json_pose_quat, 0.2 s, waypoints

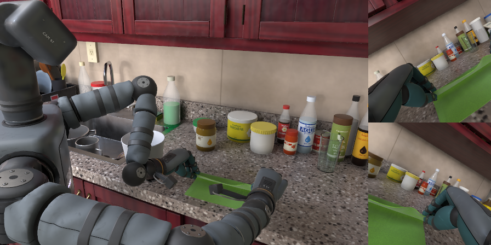R 611 -14 986, 37 58 -73, 61 44 66, 0, tips 13 39 125, 22 48 125, 4 49 126, -12 46 122, -27 49 110. L 458 125 986, 62 24 -74, -61 -45 -65, 0, tips 15 -36 126, 21 -51 126, 4 -49 126, -13 -47 122, -28 -49 110. Camera 207 -602 1448, 27 89 -36, 96 -29 0
{"right": {"position": [0.611, -0.014, 0.986], "rotation": [0.054, 0.383, 0.847, 0.365], "gripper": 0.000, "thumb": [0.013, 0.039, 0.125], "index": [0.022, 0.048, 0.125], "middle": [0.004, 0.049, 0.126], "ring": [-0.012, 0.046, 0.122], "little": [-0.027, 0.049, 0.110]}, "left": {"position": [0.458, 0.125, 0.986], "rotation": [0.273, -0.820, 0.447, -0.231], "gripper": 0.000, "thumb": [0.015, -0.036, 0.126], "index": [0.021, -0.051, 0.126], "middle": [0.004, -0.049, 0.126], "ring": [-0.013, -0.047, 0.122], "little": [-0.028, -0.049, 0.110]}}

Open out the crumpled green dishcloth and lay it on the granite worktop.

{"right": {"position": [0.597, -0.028, 0.975], "rotation": [0.050, 0.374, 0.848, 0.372], "thumb": [0.016, 0.049, 0.122], "index": [0.021, 0.044, 0.123], "middle": [0.004, 0.045, 0.125], "ring": [-0.012, 0.047, 0.122]}, "left": {"position": [0.446, 0.111, 0.975], "rotation": [0.283, -0.818, 0.443, -0.234], "gripper": 0.001, "thumb": [0.016, -0.050, 0.122], "index": [0.021, -0.046, 0.124], "middle": [0.004, -0.044, 0.124], "ring": [-0.013, -0.048, 0.122]}}
